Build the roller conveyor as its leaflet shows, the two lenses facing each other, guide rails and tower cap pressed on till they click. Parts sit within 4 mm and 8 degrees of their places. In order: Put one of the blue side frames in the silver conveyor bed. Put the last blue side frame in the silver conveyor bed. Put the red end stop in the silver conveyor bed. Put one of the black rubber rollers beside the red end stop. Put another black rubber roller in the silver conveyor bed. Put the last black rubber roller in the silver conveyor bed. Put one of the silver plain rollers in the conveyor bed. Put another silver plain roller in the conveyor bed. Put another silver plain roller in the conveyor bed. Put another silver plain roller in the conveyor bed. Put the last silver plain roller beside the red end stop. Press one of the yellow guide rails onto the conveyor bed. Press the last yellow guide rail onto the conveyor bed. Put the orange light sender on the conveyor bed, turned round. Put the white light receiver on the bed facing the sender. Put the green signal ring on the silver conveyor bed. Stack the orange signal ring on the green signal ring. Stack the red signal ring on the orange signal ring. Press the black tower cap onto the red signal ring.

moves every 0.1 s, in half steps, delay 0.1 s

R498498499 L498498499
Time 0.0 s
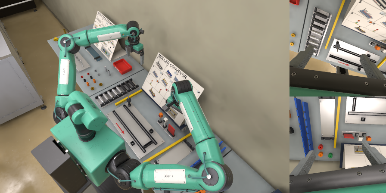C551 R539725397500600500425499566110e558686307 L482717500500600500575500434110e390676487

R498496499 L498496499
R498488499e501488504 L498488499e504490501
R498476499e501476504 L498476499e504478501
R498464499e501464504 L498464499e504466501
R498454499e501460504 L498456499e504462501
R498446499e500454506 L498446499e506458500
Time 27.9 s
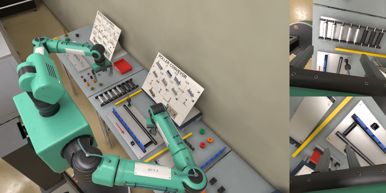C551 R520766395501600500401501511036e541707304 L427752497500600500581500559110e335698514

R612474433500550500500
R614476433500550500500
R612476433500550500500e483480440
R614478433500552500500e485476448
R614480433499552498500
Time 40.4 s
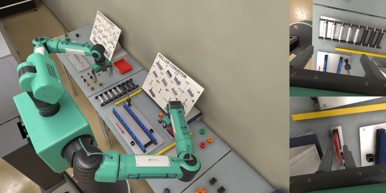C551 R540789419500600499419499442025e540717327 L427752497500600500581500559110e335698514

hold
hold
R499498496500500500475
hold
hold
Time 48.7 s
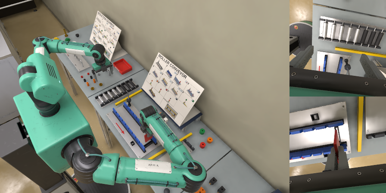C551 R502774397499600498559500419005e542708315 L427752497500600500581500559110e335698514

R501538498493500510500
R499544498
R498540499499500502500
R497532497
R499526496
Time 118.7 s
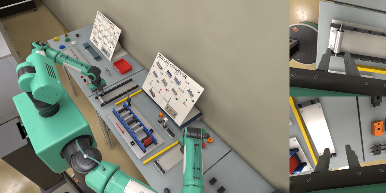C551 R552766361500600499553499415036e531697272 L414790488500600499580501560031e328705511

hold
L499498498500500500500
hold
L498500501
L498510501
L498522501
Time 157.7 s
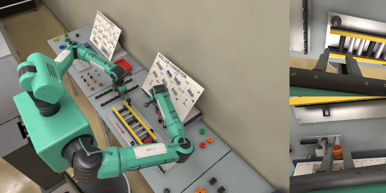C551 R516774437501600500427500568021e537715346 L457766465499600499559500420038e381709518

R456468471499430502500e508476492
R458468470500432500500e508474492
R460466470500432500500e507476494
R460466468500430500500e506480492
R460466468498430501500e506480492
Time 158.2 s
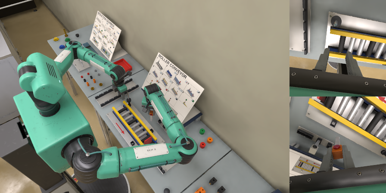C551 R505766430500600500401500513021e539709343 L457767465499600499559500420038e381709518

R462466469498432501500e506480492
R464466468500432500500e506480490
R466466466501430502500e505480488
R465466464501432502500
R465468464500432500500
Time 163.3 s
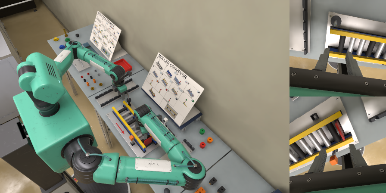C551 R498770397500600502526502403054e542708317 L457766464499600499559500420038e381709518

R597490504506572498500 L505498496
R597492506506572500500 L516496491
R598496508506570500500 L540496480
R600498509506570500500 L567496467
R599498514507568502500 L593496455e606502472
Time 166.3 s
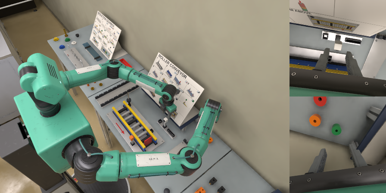C551 R593778421508598517409500540054e541713332 L530773431499600499559500420038e448713476

L496500499
L495510497500498500500e503500495
L493524496
L495538497500498500500
L496548499500496500500
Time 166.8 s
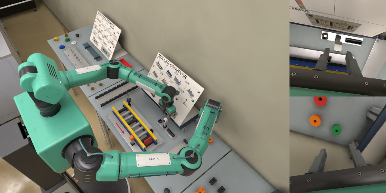C551 R593777421508598517409500540054e541713332 L530777431499600499560500420038e448714476

L496548501
L496540499
L496530499
L498522499
L498510501
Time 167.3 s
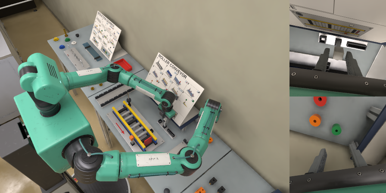C551 R593778421508598517409500540054e541713332 L530788431499600499562500421038e448720474

hold
hold
L496498499499500498462
hold
hold
hold
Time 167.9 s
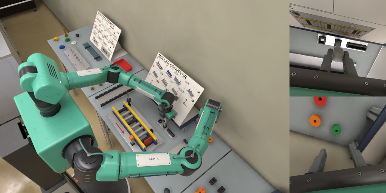C551 R593777421508598517409500540054e541713332 L530789430500600499562500421021e447721474

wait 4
L498496499
hold
hold
hold
L498484501
L498470501
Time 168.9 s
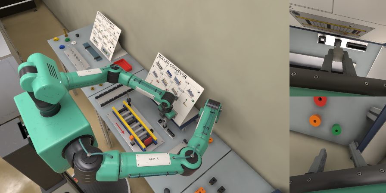C551 R593778421508598517409500540054e541713332 L530788430499600499562500421021e448720474

L496458501
L494456500e506474507
L479464493
L461470488
L435464475501502502500
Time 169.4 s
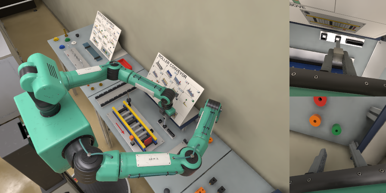C551 R593778421508598517409500540054e541713332 L528779430500600499562500421021e446716478

L416456466
L413460462499502502500
L424472467499502502500
L447490475e487500514
L468502484
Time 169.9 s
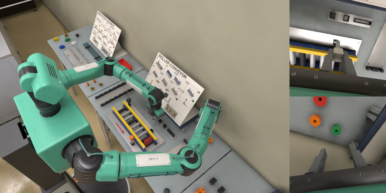C551 R593777421508598517409500540054e541713332 L509771421499600499560500420021e441715485

L484504494
hold
L496500501
hold
hold
hold
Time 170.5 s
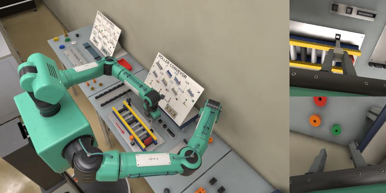C551 R593778421508598517409500540054e541713332 L507772420499600499560500420021e440715486

L496510501501500498500
L496524499501502496500
L494538500
L496542501
L498536501
L498528499
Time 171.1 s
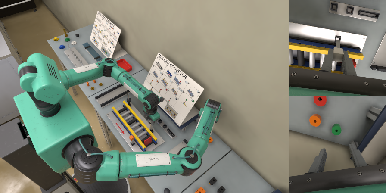C551 R593777421508598517409500540054e541713332 L506779420500600500560500420021e439719485

L498524499
L496524501
L496522499
L498518501
L498510499
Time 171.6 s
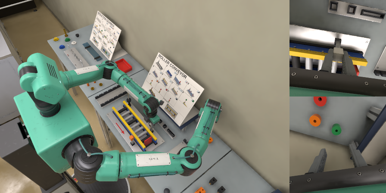C551 R593778421508598517409500540054e541713332 L506786420501600500559500420021e439723484

hold
L496500499
hold
L496500499500500500513
hold
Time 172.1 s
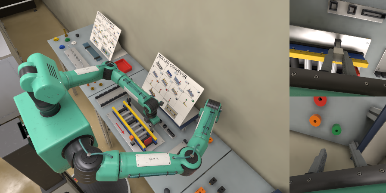C551 R593778421508598517409500540054e541713332 L506787420500600500559500420029e439723484

L498500501
hold
R496498501 L496496501
R496508501 L496484499e503488503
R496520499 L496468501e504480505
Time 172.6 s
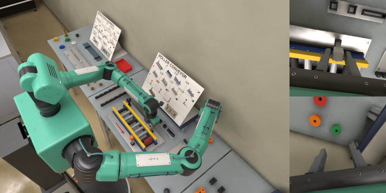C551 R593778422508598517409500540054e541713332 L506787420500600500559500420034e439724484

R496540499 L493448506e501470512
R498552501500502500500 L486436516500500500526
R496548499 L466432543
R496530501 L447436571
L430444592
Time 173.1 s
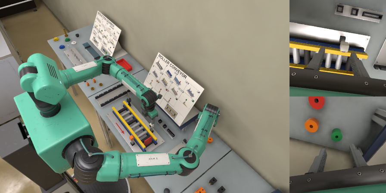C551 R593789421508598517409500541054e539718334 L502773426501600500559500420060e436716489

R494502502 L424454600
L421460603e400472574
L421464605e396470567
L421468605e391476557
L420470606e385478551
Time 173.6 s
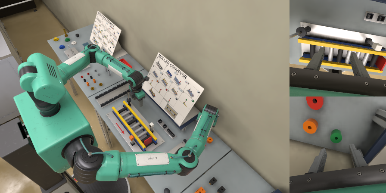C551 R592790422508598517409500541054e539719334 L483762452501600500559500420060e412709508

L420472606e381476544
R498496499 L421474605
L421476605
L421476605
L420478608
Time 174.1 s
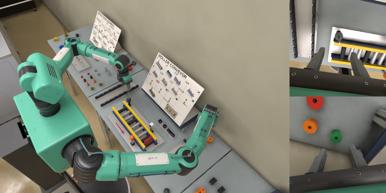C551 R592790422508598517409500541054e539719334 L461755483501600500559500420060e375702519

L421480605
L420482606500498500500e399476495
L421484605
L421488605
L423492603
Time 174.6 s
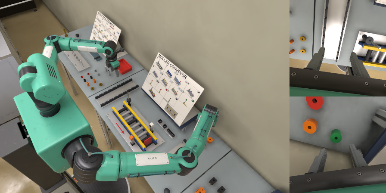C551 R592790422508598517409500541054e539719334 L441751511501600500560499420060e347697518

L428500597
L438506584
L457512556
L477516529
L493512510
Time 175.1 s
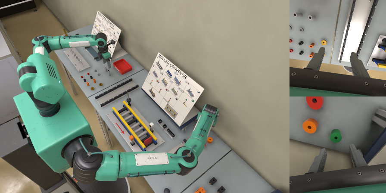C551 R592790422508598517409500541054e539719334 L427754529501600500560499420060e334697514

hold
L499498496
hold
hold
hold
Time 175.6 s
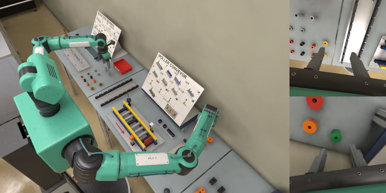C551 R592790422508598517409500541054e539719334 L427754530501600500560500420060e334697514

R501498496 L501498496
R502500493 L503498495
hold
L501496496
hold
hold
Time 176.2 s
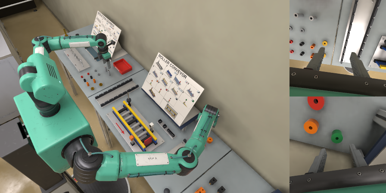C551 R593790421508598517409500541054e539719334 L427754529501600500560500420060e334697514

R499510496
R498524494
R496542495
R498550494
R499550496
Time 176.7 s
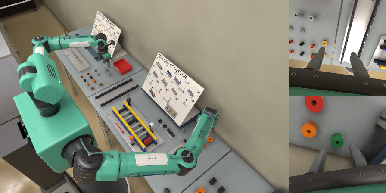C551 R593796421508598517409500541054e538722335 L427754529501600500560500420060e334697514

R499540498500498500500e489514526
R498534499
R499524496
R497514497
hold
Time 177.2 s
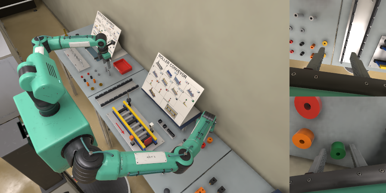C551 R593806421507598517409500540054e536726338 L427754529501600500560500420060e334696514

hold
R499498496500500500460
R499498496500500500460
R499498498500500500460
R498496499500500500490
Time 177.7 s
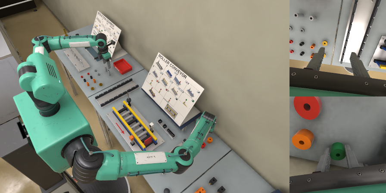C551 R593806421507598517409500540033e535726338 L427754529501600500560500420060e334696514

R498496499500500500490
R499498496500500500490
hold
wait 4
R499484498
R496468495
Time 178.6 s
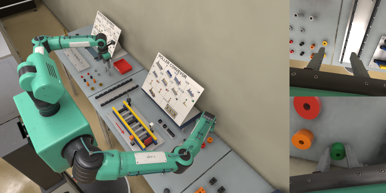C551 R593806421507598517409500540033e535726339 L427754529501600500560500420060e334696514

R483448482
R464436467500498500500
R434432450500492500500
R408436445500486500500e513468399
R390444454499478502500
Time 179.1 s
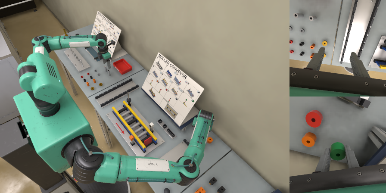C551 R583792414508598517407501537033e539721324 L427754529501600500560499420060e334696514

R380446471497474503500
R374450494497470503500
R374452510497470503500
R375456527499470502500e505486517
R376456541499468502500
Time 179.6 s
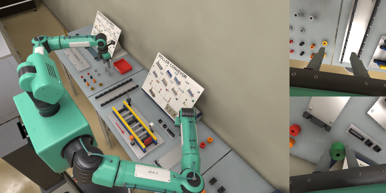C551 R549778412503599516401501512033e540714310 L427754529501600500560500420060e334696514

R382458552499468502500
R386462561499470502500
R388464569500470500500
R391466572500470500500e497494594
R392468576501470502500e493492600
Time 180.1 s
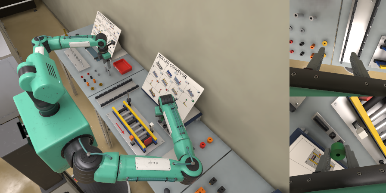C551 R523769426498599515401501487033e541714323 L427754529501600500560500420060e334696514

R397472579501470502500e486494606
R400474580502470501500e478496608
R401476584502470501500e471498610
R404476587502470501500e463496612
R404478587502470501500e456496610
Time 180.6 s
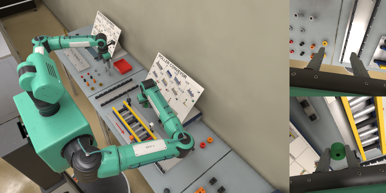C551 R496763448493599515408499461033e537712350 L427754529501600500560500420060e334696514

R405482591502472501500e448492610
R409486590502476501500
R418490585504482499500
R430496576504490499500
R452504551502496499500
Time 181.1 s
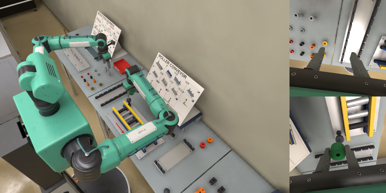C551 R473760471490598514419500442033e523710378 L427754529501600500560500420060e334696514

R473508528
R489506511
hold
hold
hold
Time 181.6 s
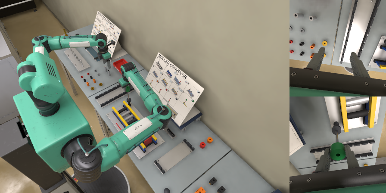C551 R467761477489598514419500441033e516711386 L427754529501600500560500420060e334696514

R501506498502500501500
R501516498
R501522496502500501500
R499522496
R499520496
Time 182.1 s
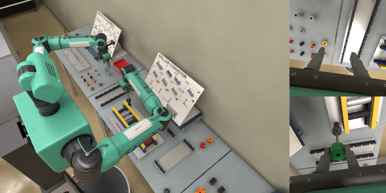C551 R468765477488598515419500441033e516713386 L427754529501600500560499420060e334696514

R499516498
hold
hold
hold
R499512496
R499528496e496510501
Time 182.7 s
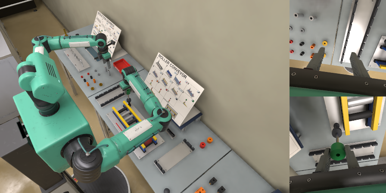C551 R468768478488598516419500441033e516715385 L427754529501600500560499420060e334696514

R499550496e492520502
R499560498
R499564496
R499552496
R499536496
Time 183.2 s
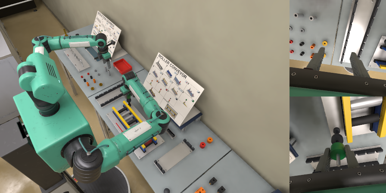C551 R468782477488598515419500441033e514722384 L427754529501600500560499420060e334697514

R499524498
R501510498
hold
hold
R499500496500500500513
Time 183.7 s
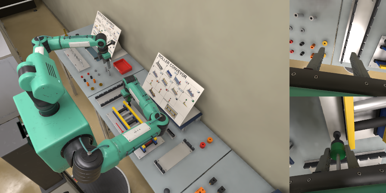C551 R468786478489598516419500441033e513724384 L427754529501600500560499420060e334696514

hold
R499500498
hold
R499490498
R499476496
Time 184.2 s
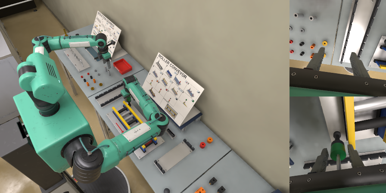C551 R468787478489598515419500441046e513724384 L427754529501600500560499420060e334697514

R501452496
R501426496
R501410498e511452509
R499410496e509450510
R509424481
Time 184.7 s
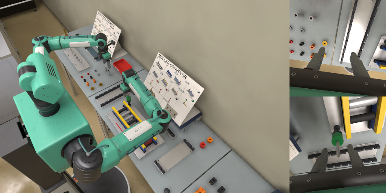C551 R468769477489598516419500441046e516715385 L427754529501600500560499420060e334696514

R525444458
R547466429500500500508
R568482408
R582494398500502500500e563498399
R589504396498508501500e558496395
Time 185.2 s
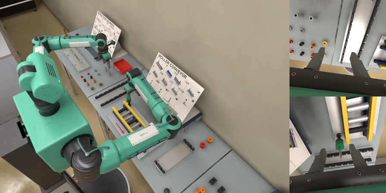C551 R479760462489598516419500441054e526712373 L427754529501600500560499420060e334696514

R593510401496516501500
R596514407496528499500
R602516411496536499500
R607518414496540499500
R610518419496542499500
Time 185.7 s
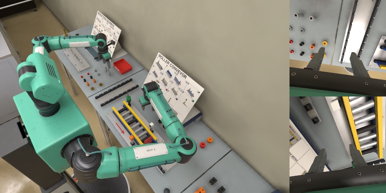C551 R504763439492598516408499461054e538712344 L427754529501600500560499420060e334696514

R612520425498542499500e513496411
R615522428498542499500
R618522434498544499500
R618522440498544499500
R620524446499542498500
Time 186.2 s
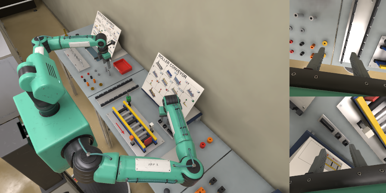C551 R537770419500599515400499502054e541712318 L427754529501600500560499420060e334696514

R621526450501542498500e497502461
R624528453501542498500e498500471
R627528458501542498500e498502486
R625528465501542498500
R627530471503542497500
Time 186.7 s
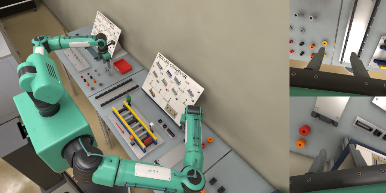C551 R570777408506599515408500539054e541713311 L427754529501600500560500420060e334696514

R626534477503540497500
R622538482503534497500
R608540493503524497500
R582536498501514498500
R550532501501506498500
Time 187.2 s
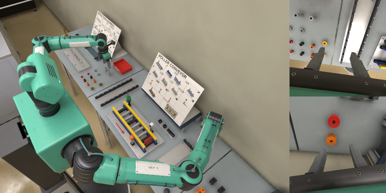C551 R599787405511598514422500562054e540718321 L427754529501600500560500420060e334696514

R521520500501502498500
hold
R498498501
R498498501500500500500
hold
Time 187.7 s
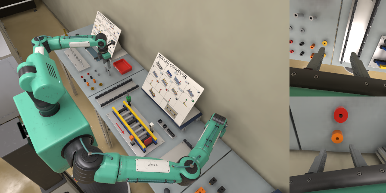C551 R602790405512598515422500563054e540719324 L427754529501600500560500420060e334696514

hold
R497510497
R496524495e496508509
R496542495e494516514
R498550499e492522523
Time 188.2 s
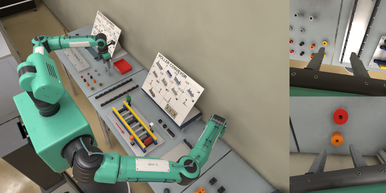C551 R602794405512598515422500563054e539720324 L427754529501600500560500420060e334696514

R498552499e490524524
R499542498
R499532496
R497524497
R497512497
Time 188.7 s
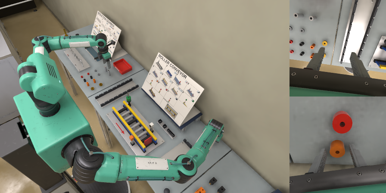C551 R602806405512598514422500563054e537725328 L427754529501600500560500420060e334696514

R498502499
hold
R499498498500500500460
R499498498500500500460
R498498499500500500460
R498498499500500500490
